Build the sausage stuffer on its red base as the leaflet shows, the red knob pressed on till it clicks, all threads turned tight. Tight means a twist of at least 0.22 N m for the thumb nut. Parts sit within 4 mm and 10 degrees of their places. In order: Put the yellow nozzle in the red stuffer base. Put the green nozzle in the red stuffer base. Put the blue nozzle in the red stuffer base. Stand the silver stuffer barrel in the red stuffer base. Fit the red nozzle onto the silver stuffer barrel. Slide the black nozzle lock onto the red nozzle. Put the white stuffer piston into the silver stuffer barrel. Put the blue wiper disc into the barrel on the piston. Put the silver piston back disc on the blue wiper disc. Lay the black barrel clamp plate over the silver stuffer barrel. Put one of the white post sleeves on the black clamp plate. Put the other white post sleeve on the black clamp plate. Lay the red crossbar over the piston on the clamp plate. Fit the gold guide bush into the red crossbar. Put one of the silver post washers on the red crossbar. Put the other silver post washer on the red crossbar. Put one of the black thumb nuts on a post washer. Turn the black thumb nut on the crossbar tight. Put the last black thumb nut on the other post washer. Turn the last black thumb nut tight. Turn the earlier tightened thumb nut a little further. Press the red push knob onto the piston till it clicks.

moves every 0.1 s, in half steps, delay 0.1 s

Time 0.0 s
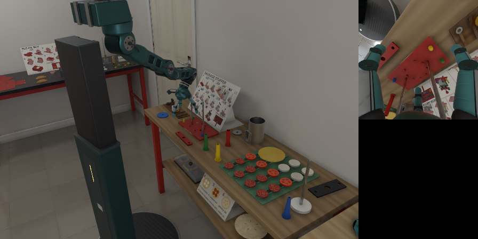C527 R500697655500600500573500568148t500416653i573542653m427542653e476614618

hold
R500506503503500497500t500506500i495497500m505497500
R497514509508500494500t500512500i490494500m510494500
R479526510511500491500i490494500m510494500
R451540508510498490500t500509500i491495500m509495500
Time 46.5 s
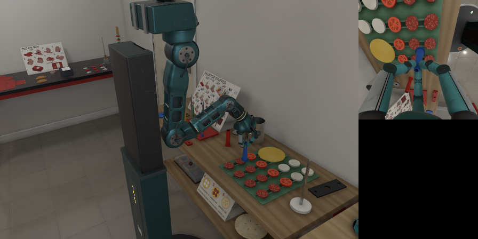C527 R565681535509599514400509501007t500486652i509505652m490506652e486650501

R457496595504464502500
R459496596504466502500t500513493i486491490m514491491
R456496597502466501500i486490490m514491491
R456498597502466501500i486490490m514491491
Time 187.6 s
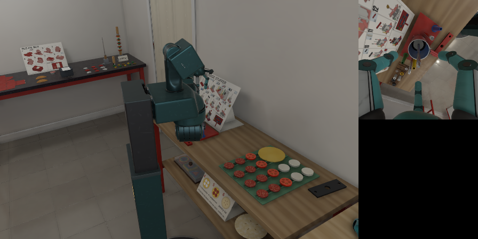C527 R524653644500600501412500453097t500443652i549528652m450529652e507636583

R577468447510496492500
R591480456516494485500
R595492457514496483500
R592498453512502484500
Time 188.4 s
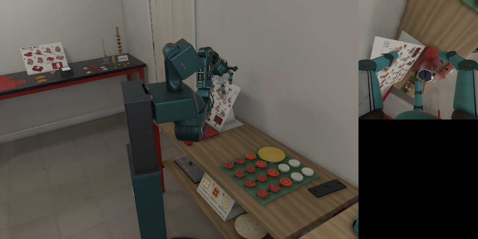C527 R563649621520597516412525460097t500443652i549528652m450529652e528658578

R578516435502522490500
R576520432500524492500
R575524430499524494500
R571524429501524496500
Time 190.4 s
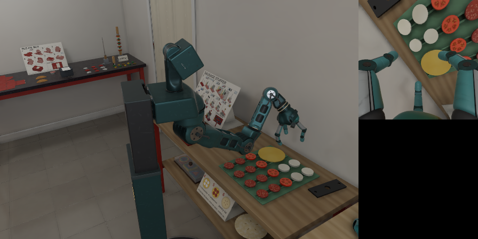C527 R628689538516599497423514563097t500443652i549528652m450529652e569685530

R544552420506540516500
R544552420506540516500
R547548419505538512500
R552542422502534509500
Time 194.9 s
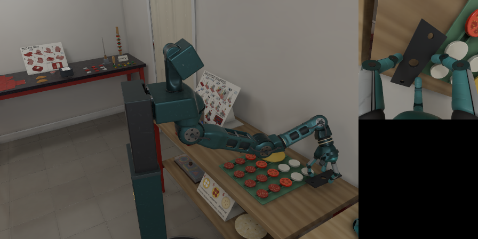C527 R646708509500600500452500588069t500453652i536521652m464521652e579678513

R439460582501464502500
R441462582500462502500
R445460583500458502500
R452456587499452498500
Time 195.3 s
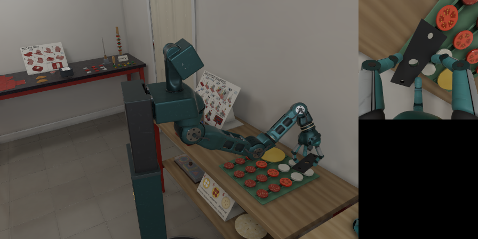C527 R635701525500600500432500573069t500453652i536521652m464521652e573683522

R458454588499450494500
R459452591499448494500
R459452591499450494500
R460454589500452492500
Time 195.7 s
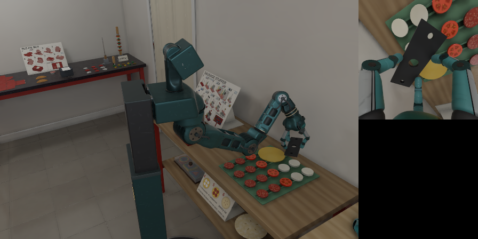C527 R625689548505600500407505537069t500453652i536521652m464521652e568683534

R460456589500452492500
R458456588499454494500
R454456588501456494500
R452458587503460495500
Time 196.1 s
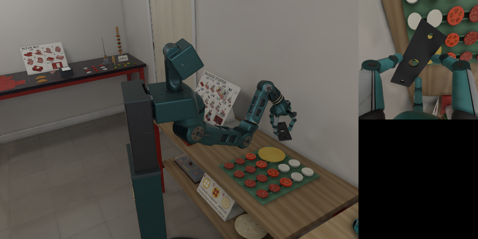C527 R617681565510600501401510507069t500453652i536521652m464521652e563679544

R450460587503462497500
R447462584500464498500
R445462583500466498500
R441462582502468499500
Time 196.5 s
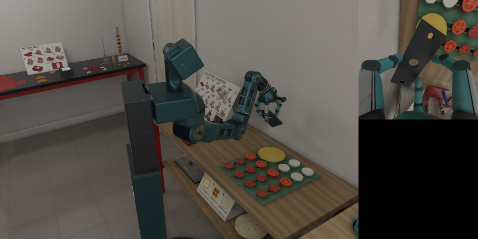C527 R606672584512599505403512478069t500453652i536521652m464521652e558673555

R437464579502470500500
R434466576501472502500
R432466574501476502500
R429468573501484502500
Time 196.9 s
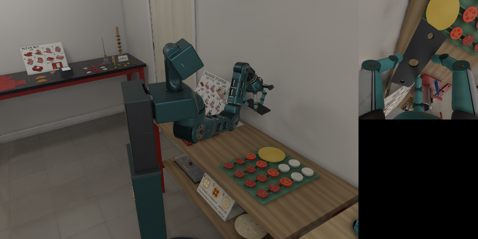C527 R592664602509599508411512457069t500453652i536521652m464521652e550666564

R425470570499490504500
R420470567499494506500
R416470564499498506500
R415472560499500506500
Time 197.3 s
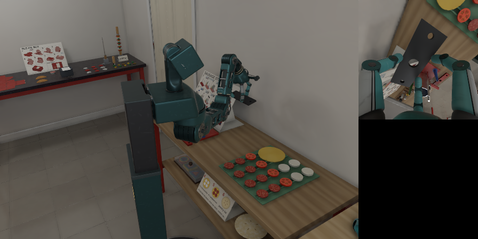C527 R575658618506600508413509451069t500453652i536521652m464521652e539656574

R412474557496500507500
R409478552496502509500
R406480547494502509500
R403482542492502508500
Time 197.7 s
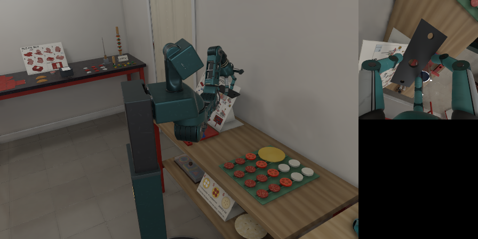C527 R555653630500600504413502451069t500453652i536521652m464521652e526645580

R402484538492502508500
R401486535492502506500
R403488536495502505500
R411494534497502503500
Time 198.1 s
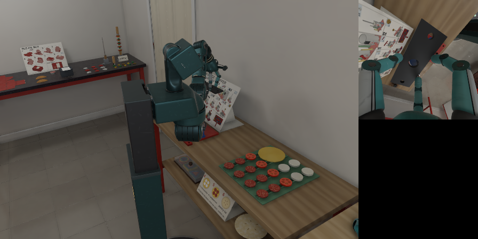C527 R533650639494600497412493453069t500453652i536521652m464521652e513632582

R427502529
R452512521
R474518512
R493518504
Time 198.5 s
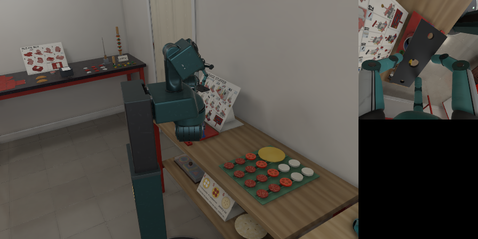C527 R519651645493600496412492454069t500453652i536521652m464521652e505626582

R500512502
hold
R500500498
hold
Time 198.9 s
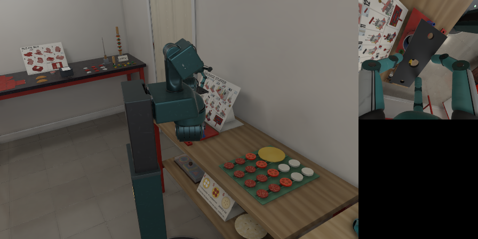C527 R518654645493600496412492453069t500453652i536521652m464521652e505629582

hold
hold
hold
hold
R498502500
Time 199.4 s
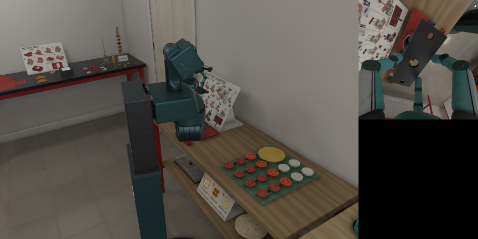C527 R519654645493600496412492453069t500453652i536521652m464521652e505629582

R498506500
R498510500
R500510500
R500508500
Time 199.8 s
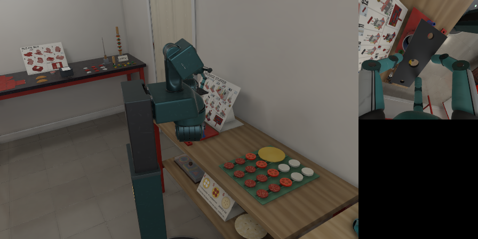C527 R518656645493600496412492453069t500453652i536521652m464521652e505631583

R500508500
R500510498
R500510498
R500510500
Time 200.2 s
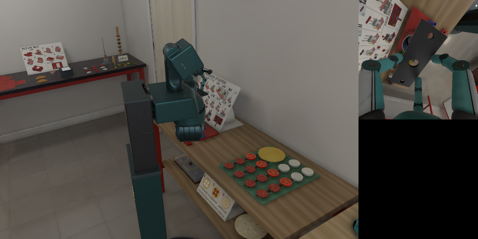C527 R518658645493600497412492453069t500453652i536521652m464521652e505634583

R500510500
R500510500
R500508498
R500508498
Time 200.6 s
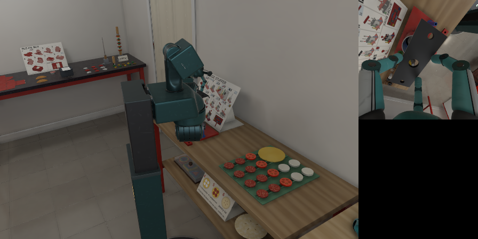C527 R518661645493600496412492453069t500453652i536521652m464521652e505636583

R500510500
R500510500
R500510500
R500510500
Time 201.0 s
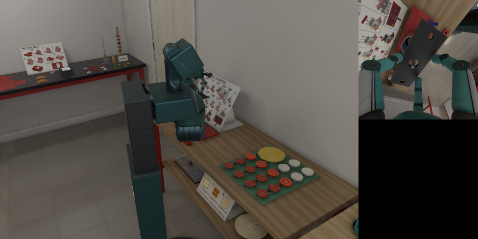C527 R518663645493600496412492453069t500453652i536521652m464521652e505639583

R500510500
R500510498
R500510498
R500508500
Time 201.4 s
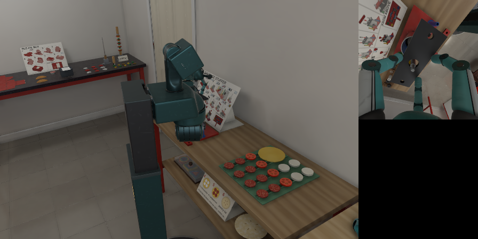C527 R518665645493600496412492453069t500453652i536521652m464521652e505641583

R500508500
R499510498
R500510498
R500510500
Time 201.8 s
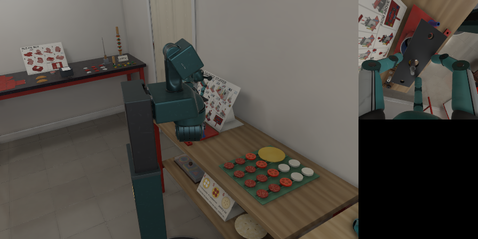C527 R518667645493600496412492453069t500453652i536521652m464521652e505644583

R500510500
R500510500
R500508500
R500508500
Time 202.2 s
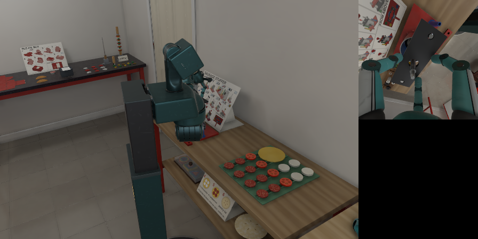C527 R518670645493600496412492453069t500453652i536521652m464521652e505646583

R500510498
R500510498
R500510500
R500510500
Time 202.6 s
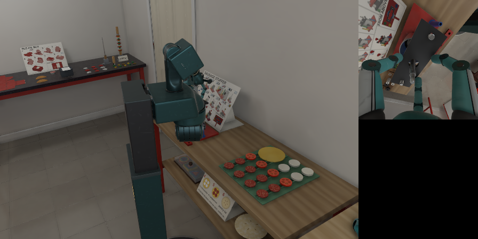C527 R518672645493600496412492453069t500453652i536521652m464521652e505648583

R500510498
R500508500
hold
hold
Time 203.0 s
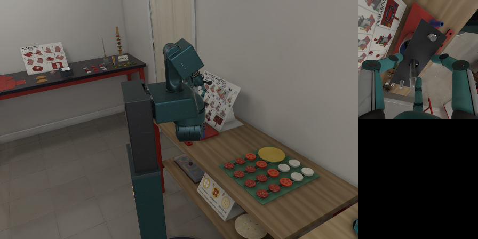C527 R518674645493600496412492453069t500453652i536521652m464521652e505649583

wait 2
R500514498
R500530498
R500538500
R500534500500502500500
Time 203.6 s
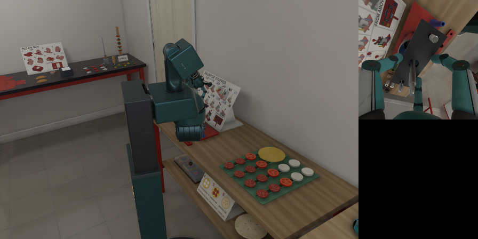C527 R518679645493600496412492453069t500453652i536521652m464521652e505654582

R500524500
R500514500
R500508498
hold
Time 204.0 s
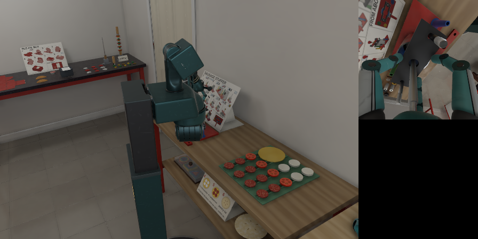C527 R518683645493600496411492454069t500453652i536521652m464521652e505657581

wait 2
Rt500505499i497499499m502499499
Rt500499500i501500500m499500500
hold
Rt500499500i502501500m498501500
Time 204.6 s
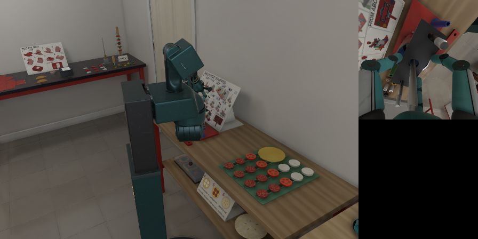C527 R518683645493600496411492454071t500452652i536521652m464521652e505657581

Rt500496500i506503500m494503500
Rt500492500i510506501m490506501
Rt500494500
Rt500497500i506504500
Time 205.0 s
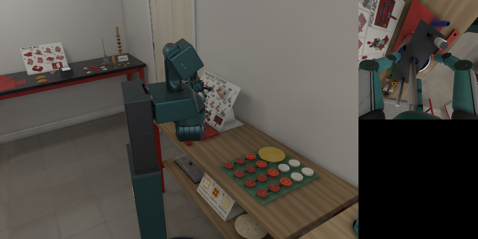C527 R518683645493600496411492454087t500446652i544525653m456526653e505657581

Ri503502500
hold
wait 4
R500490500
R500474500
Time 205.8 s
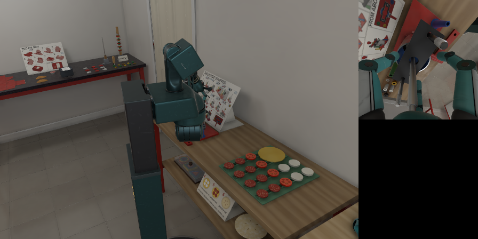C527 R518683645493600496411492454091t500445652i547527653m454527653e505656582

R500458500
R500442498
R500434500
R500432500
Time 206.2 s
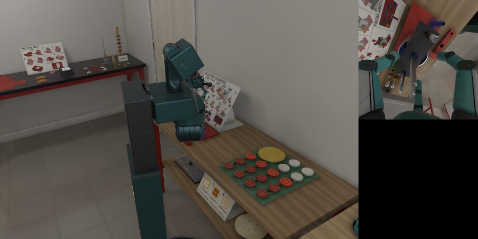C527 R518673645493600497411492454091t500445652i547527653m454527653e505646583

R500438500
R500450500
R500466500
R500478500
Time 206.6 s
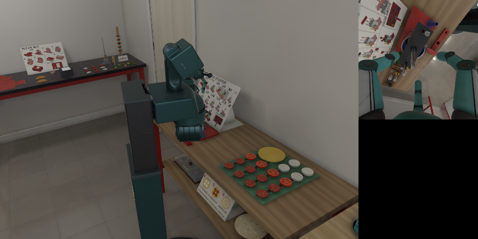C527 R518661645493600496411492454091t500445652i547527653m454527653e505635583

R500488500
hold
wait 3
R500498498
R500490498
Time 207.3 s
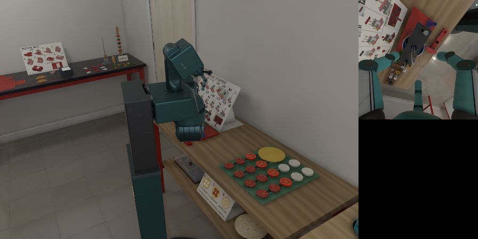C527 R518658645493600496411492454091t500445652i547527653m454527653e505634583

R500482500e502480500
R500474500e501472502
R500466500e500466502
R500460500e500458500
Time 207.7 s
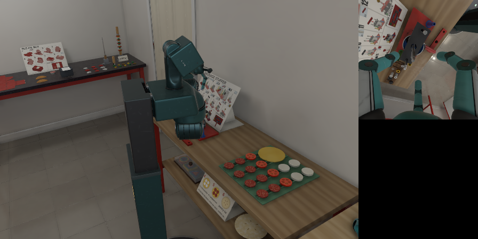C527 R519654645493600496411492454091t500445652i547527653m454527653e505628583

R500452500e500448500
R498454500e500452500
R500460500e500460500
R500464498e502464500
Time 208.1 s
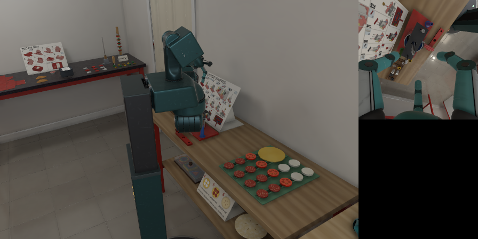C527 R518644645493600496411492454091t500445652i547527653m454527653e505618583

R500474498e501474502
R500478500e501478502
R500468500e501468502
R500462500e500462502
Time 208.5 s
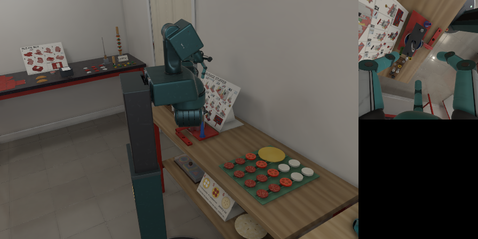C527 R518636645493600496411492454091t500445652i547527653m454527653e505611583

R500460500e500458500
R500466500e502464500
R500466498e502466500
R500474500e502474500
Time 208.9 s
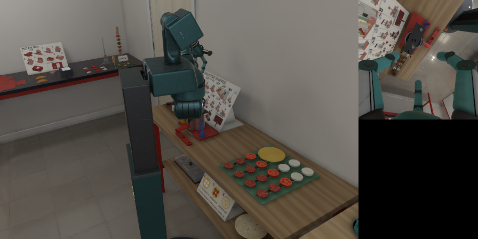C527 R518629645493600496411492454091t500445652i547527653m454527653e505603582

R500474500e501474502
R500464500e501464502
R500460498e501460502
R500462498e502462500
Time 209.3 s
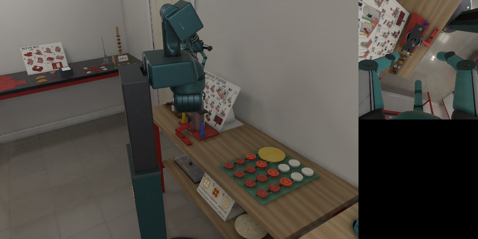C527 R518622645493600496411492454091t500445652i547527653m454527653e505596583

R500468500e500466500
R500470500e501468502
R500468500e501468502
R500466500e500466502
